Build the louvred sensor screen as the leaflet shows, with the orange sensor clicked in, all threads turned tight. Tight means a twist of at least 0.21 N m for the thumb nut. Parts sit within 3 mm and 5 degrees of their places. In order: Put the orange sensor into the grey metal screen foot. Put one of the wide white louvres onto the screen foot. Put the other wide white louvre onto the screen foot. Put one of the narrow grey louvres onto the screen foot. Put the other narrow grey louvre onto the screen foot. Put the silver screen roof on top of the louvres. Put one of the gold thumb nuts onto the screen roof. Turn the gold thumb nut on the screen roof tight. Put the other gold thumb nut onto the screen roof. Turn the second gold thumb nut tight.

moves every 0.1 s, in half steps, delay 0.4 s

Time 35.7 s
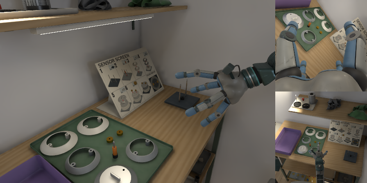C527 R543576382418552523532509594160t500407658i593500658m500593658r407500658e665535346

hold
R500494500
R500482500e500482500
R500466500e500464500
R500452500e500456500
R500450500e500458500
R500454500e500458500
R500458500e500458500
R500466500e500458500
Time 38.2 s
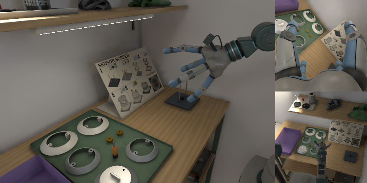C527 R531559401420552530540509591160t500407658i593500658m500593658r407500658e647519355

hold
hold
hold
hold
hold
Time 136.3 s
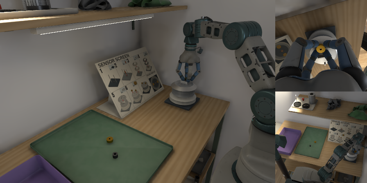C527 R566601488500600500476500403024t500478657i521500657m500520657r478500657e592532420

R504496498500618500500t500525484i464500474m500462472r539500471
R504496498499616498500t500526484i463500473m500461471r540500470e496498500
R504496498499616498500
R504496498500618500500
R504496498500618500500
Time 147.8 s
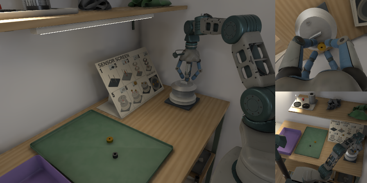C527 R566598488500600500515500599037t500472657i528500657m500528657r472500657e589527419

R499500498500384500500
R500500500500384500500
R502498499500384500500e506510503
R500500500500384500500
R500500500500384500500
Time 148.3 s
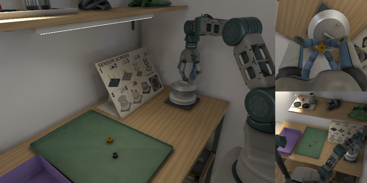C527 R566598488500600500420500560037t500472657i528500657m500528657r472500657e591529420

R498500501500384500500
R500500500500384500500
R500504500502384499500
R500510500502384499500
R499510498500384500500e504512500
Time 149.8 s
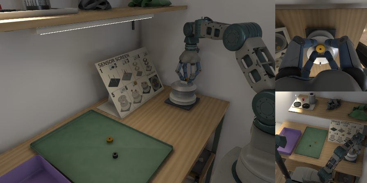C527 R566600488500600500513500401037t500472657i528500657m500528657r472500657e592533421

R502500499500538500500t500507497i490500496m500489495r512500495
R500502500500560500500t500519489i473500483m500472482r530500482
R500500500500584500500t500528482i463500472m500462471r541500470
R500498500500602500500t500526483e500498500
R500498500500612500500t500525484i466500474m500464473
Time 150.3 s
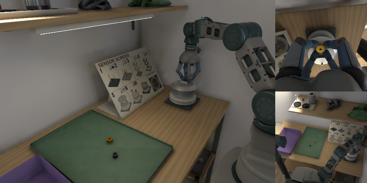C527 R566601488500600500501500400026t500476657i521500656m500522657r476500657e592533420

R500498500500614500500
R503498501500614500500
R503498501500614500500e499494498
R503496501499614498500
R503496501499614498500
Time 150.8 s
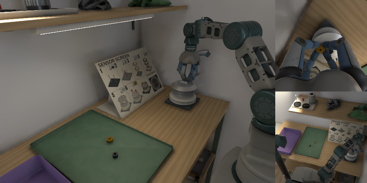C527 R566601487500600500419500442020t500479655i518500655m500519655r479500656e592531420

R504498500500614500500e500498500
R504496500500614500500
R504496500500614500500
R506496499500614500500
R506496499500614500500
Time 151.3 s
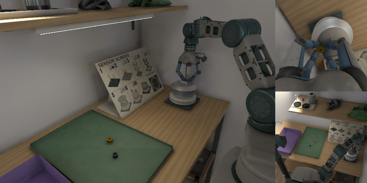C527 R566601488500600500409500541020t500480655i518500655m500519655r479500656e591530420

R505496497498614501500
R505496497498614501500e501498502
R505496497498614501500i466500475m500464474r539500470
R507496496499614498500
R504496495499614498500
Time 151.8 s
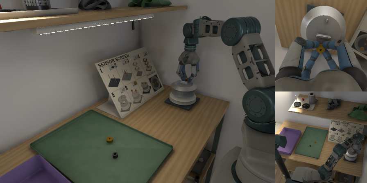C527 R566601488500600501479499598020t500480655i518500655m500519655r479500656e589528420

R504496495500614500500
R504496495500614500500e501496497
R504496495498614501500
R503496494498614501500
R502496495500614500500
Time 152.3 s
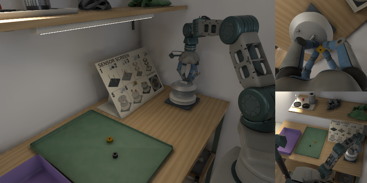C527 R566601488500600500581500559020t500479655i519500655m500519655r479500655e587527419

R502496495500614500500
R499496494500614500500
R497496495500606500500i467500477m500467476e494496497
R496496497500568500500
R499496498500528500500i465500475
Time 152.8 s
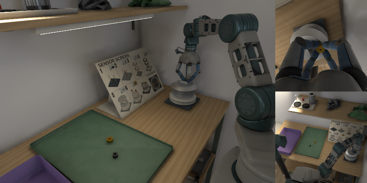C527 R566601488500600500596500470020t500479655i518500655m500518655r479500655e587526419

hold
hold
R500496500500524500500
R500496500500544500500
R500498500500534500500
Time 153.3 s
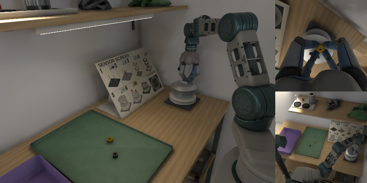C527 R566601488500600500561500421020t500478655i519500655m500517655r480500655e585525419

R500498500500516500500
R500496500500506500500
hold
R500496500500502500500t500520489i473500483m500474484r531500480
R500494500500498500500t500507497i490500495m500491495r511500494
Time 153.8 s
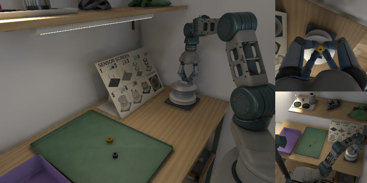C527 R566601488500600500545500411020t500479655i519500655m500518655r480500655e585524419

R500492500500488500500t500499500i501500500m500501500r499500500
R500488500500462500500t500498500i502500500m500502500r498500500
R501484497501436502500
R501488497500416500500
R500494500500406500500i503500500m500503500r499500500e512506501
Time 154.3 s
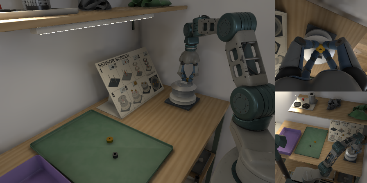C527 R566601488500600500548500412022t500478655i520500655m500519655r479500655e584525419

R498498501500402500500t500498501i505500501m500506501r496500501
R502500499500402500500t500496502i505500502m500506502r496500502
R499500498500400500500i504500502m500505502r496500502
R497500499500400500500t500497501i503500501m500503501r497500501
R500504500500402500500
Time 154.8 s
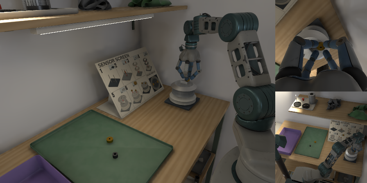C527 R566598488500600500592500462027t500476655i523500655m500522655r477500655e586525419

R500510500500402500500e512510505
R500512500500402500500m500501500
R503508501500408500500
R500504500498442501500t500499501
R497502499500478500500
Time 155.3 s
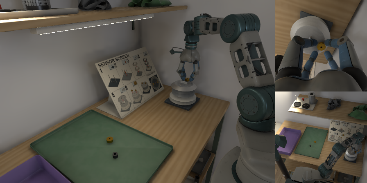C527 R566599487500600500587500550037t500472657i528500657m500528657r472500657e587526419

hold
Rt500498501
Rt500504501i495500500m500494500r505500500
R499502498500502500500t500503500i496500499m500496499r504500499
R500504500500506500500t500512495i481500492m500481492r518500492
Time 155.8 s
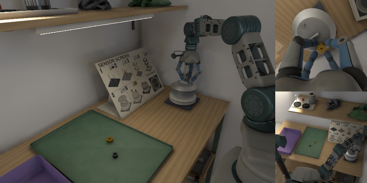C527 R566600488500600500549500587036t500473657i528500657m500529657r472500657e589527419

R500502500500512500500t500522488i467500481m500467481r533500481
R500500500500520500500t500527483i459500471m500460471r539500472
R502498499500538500500i460500471r536500474
R502498499500560500500r535500475
R500498500500588500500t500524485
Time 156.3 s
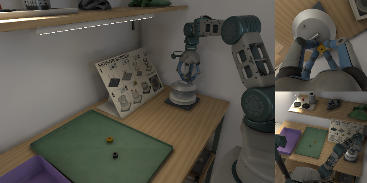C527 R566601488500600500551500586022t500480656i522500656m500521655r481500654e589527419

R500498500500610500500e496498500
R503498501500620500500
R505498502500612500500t500522486i459500470m500460470
R503500501500572500500
R505500502500532500500t500522487m501461471r533500476
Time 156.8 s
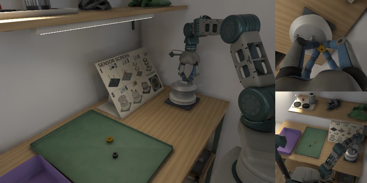C527 R566601487500600500592500539020t500482654i522500656m500521656r482500654e588526419

Ri458500468m501461470
hold
R505500502500506500500t500523486m501461471
R505500502498524501500
R505500502498540501500
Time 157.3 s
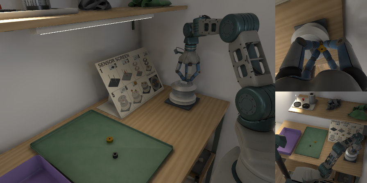C527 R566601487500600500599500487020t500481654i522500656m500520655r483500654e587525419

R505500502499532498500m501462472
Ri459500469m501462472
R504500500500506500500m501463472
Rm502462472
Rm502462472
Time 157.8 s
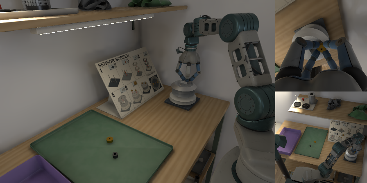C527 R566601487500600500595500470020t500480655i521500656m500520655r482500654e587525419

Rt500519490i467500479m501470481r527500483
Rt500506497i488500494m501489494r510500495
Rt500499500i501500500m500501500r499500500
Rt500497500i503500500m500503500r497500500
R503500501
hold
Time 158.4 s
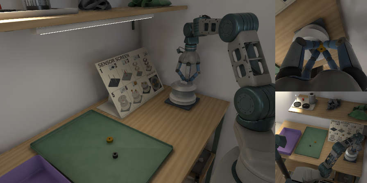C527 R566601487500600500595500468021t500480655i522500656m500520655r481500655e586525419

Rt500501499
hold
Rt500502499
R500500500
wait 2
Rt500502499
R495490498500498500500
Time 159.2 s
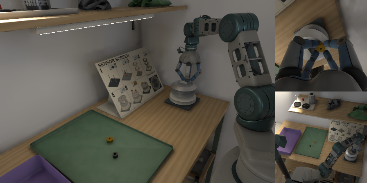C527 R566601488500600500594500466027t500476655i525500656m500523655r478500655e586525419

R485472497500496500500
R467466493500488500500
R449476489500476500500t500499501i501500500m500502500r498500500
R431490485500462500500t500496502i502500501m500503501r496500501
R414498482500448500500t500495503i503500501m500504502r495500502e462510502
R402502477506434499500t500496502i503500501m500504502r495500502e463506490
R398506470517426502500t500497501e470490469
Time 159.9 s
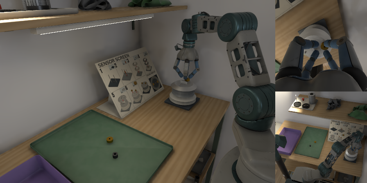C527 R560595486500600500597500475026t500478654i525500656m500523655r478500655e583524418

R405512458525420505500e488476448
R416524445532418505500
R431530435538418503500
R444528428539418502500
R446524424542418498500
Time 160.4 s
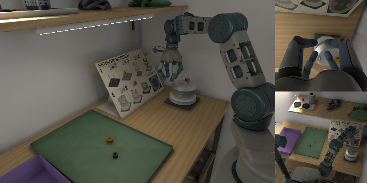C527 R537596481498600508596500528036t500472657i528500657m500528657r473500657e576525415

R446520424543420495500
R445516423543420491500
R443514422543418486500
R443512422541418483500
R440512421533418478500
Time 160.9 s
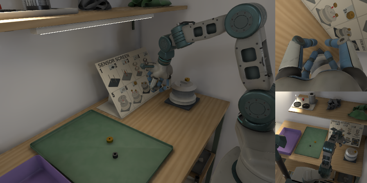C527 R518603462479591537544475586037t500471657i528500657m500528657r472500657e581516394

R438512422524418469500
R436512423512418459500
R436512423503420455500
R436510426499420455500
R436510426495420457500
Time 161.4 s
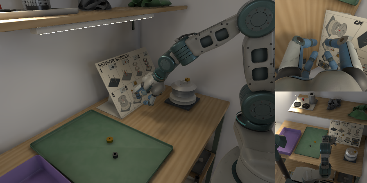C527 R502607441463582543469445578037t500471657i528500657m500528657r472500657e580514387

R436510426493422461500e426522510
R435512424491424462500
R435514421490426464500
R434518422490432469500
R439524428490440473500
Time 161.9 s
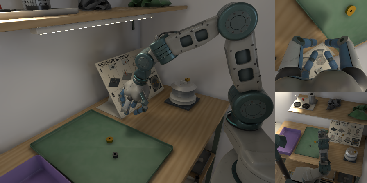C527 R485610420475595519409471530037t500471657i528500657m500528657r472500657e563517389

R451530442491452480500
R464538458493468488500
R480534475496482493500
R492516489
hold
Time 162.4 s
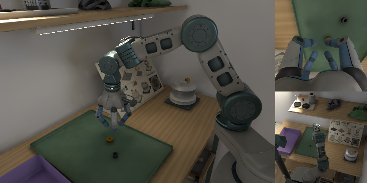C527 R469615400497600502404498474037t500471657i528500657m500528657r472500657e538526388

R500500500
hold
hold
R503518501
R504536503
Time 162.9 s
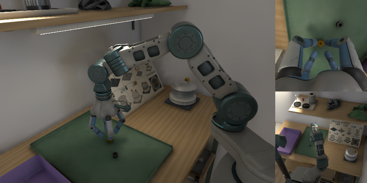C527 R467620397500600500406500466037t500471657i528500657m500528657r472500657e533528387

R504542503
R503534501
R502520499
hold
hold
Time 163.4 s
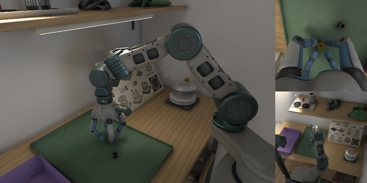C527 R467626397500600500406500466037t500471657i528500657m500528657r472500657e532530388

hold
Rt500504500i496500500m500495500r504500500
hold
Rt500504500i496500500m500495500r504500500
Rt500504500i496500500m500495500r504500500
Rt500504500i496500500r504500500
Rt500499500i499500500m500499499r501500500
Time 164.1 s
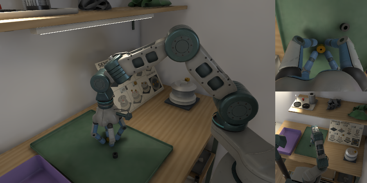C527 R467628397500600500406500466036t500472657i527500657m500527657r473500657e531531388

Rt500506497i491500495m500489494r510500495
Rt500512494i482500490m500480489r519500490
Rt500516492i476500486m500475486r525500486
Rt500517491i474500485m500473484r527500484
R501486502t500518490i473500484m500472483r528500483
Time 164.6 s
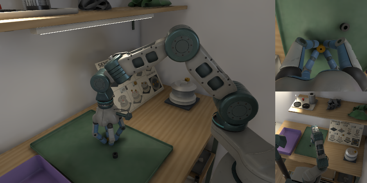C527 R467628397500600500406500466026t500477657i522500657m500522658r477500657e531531388

R501460502m500471483
R508436507500494500500i473500483m500471482
R523424517500486500500r528500482
R542428537500478500500t500519489i471500481m500469480r530500480
R561440556500472500500t500522487i467500478m500465476r534500477
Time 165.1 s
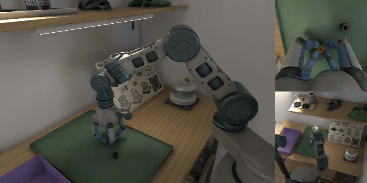C527 R467626397500600500406500466021t500480656i520500656m500520656r480500656e532529388

R573456565499466498500t500524485i463500474m500462472r537500473
R581470568499462498500t500525484i462500472m500460470r539500471e569488524
R582478570500460500500
R584480573500458500500
R581482572502456499500
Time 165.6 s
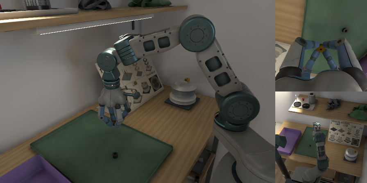C527 R478609406499600500413499450020t500480655i519500656m500519656r480500656e547522391

R580482570501454497500
R583480571499454498500
R584480573500454500500
R583482571500452500500
R582482570502454499500
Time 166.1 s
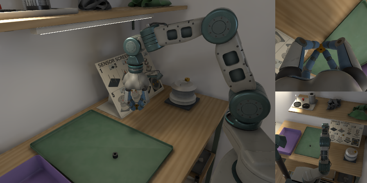C527 R500603425500600500439500421020t500480655i519500655m500519656r480500656e564519396

R581484572502456499500
R583484571500456500500
R584488573500458500500
R584494573502462499500
R578498570502466499500e529514525
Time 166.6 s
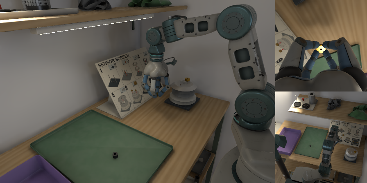C527 R522598444500600500477500403020t500480655i519500655m500519656r480500656e577518399

R572500564502470499500
R566502556500478500500
R555502548500486500500
R537502532502492499500
R516500514
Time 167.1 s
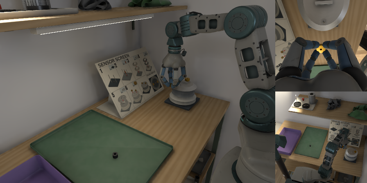C527 R542596462500600500510500401020t500480655i519500655m500519656r480500656e584519404

Rt500520489i468500479m500465476r533500478
Rt500516492i473500483m500470481r528500483
hold
R499502498t500517491
R498506496
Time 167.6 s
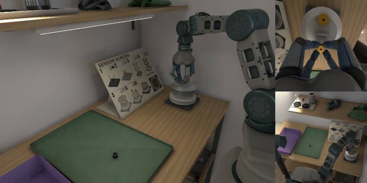C527 R554597472500600500522500403020t500480655i519500655m500519656r480500656e588522409

R498508496
R499510498
R500512500
R500514500t500518490i471501481m500468479r530501480
R500516500t500521488i467500478m500465475r534500477
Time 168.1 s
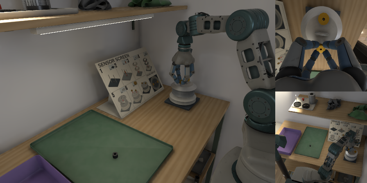C527 R554597472500600500522500403021t500480655i519500656m500519656r480500656e588522409

Rt500523486i464500474m500461471r537500473
Rt500524485i462500472m500460469r539500471
hold
Rt500524486
R500512500
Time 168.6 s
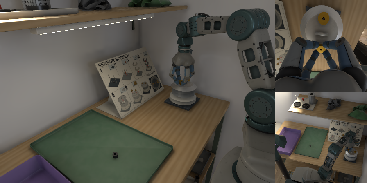C527 R554598471500600501522501403020t500480655i519500655m500519656r480500656e588522409

R500504500
R500498500
R500494500
R500492500
Rt500520489i468501478m500465475r533501478
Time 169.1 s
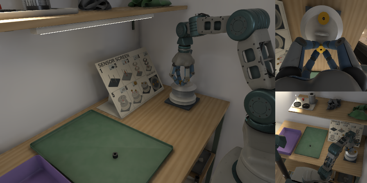C527 R554598471500600501522501403020t500480655i519500655m500519656r480500656e588522408

Rt500516492i473501483m500470480r528501483
Ri473501483r528501483
Ri473501483r528501483
hold
R497500499
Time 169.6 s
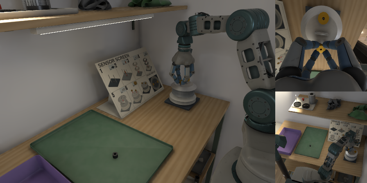C527 R554597471500600500522500403020t500480655i519500655m500519656r480500656e588522408

R496500500
R497502499
R499504498
R500508500
R500512500
R500512500
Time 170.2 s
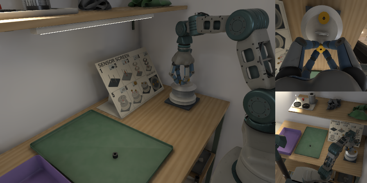C527 R553597471500600500522500403021t500480655i519500656m500519656r480500656e587522409

R500516500t500519490i469501480m500466477r532501479
Rt500522488i465501476m500463473r536501475
Rt500525486i462501472m500460469r539501471
Ri462501472r539501471
Rt500524486i462501472r539501471
